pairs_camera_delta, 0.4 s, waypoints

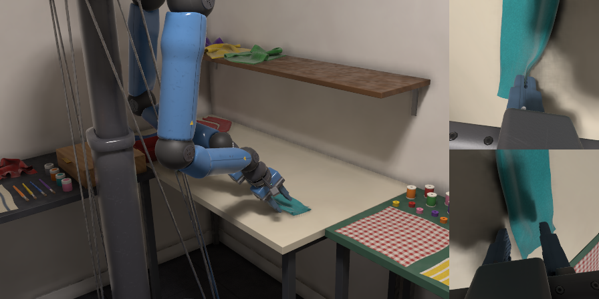R 184 170 1653, 54 63 56, 67 -73 17, 40. L 113 124 1776, 56 64 53, -69 71 -14, 2. Base. Camera 766, -5 -94 -34

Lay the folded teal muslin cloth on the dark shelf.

R: position x=-5 y=+0 z=+1 | L: position x=+1 y=-8 z=-2 grip=-2 | base forward=+0 left=+0 turn_left=+0.0
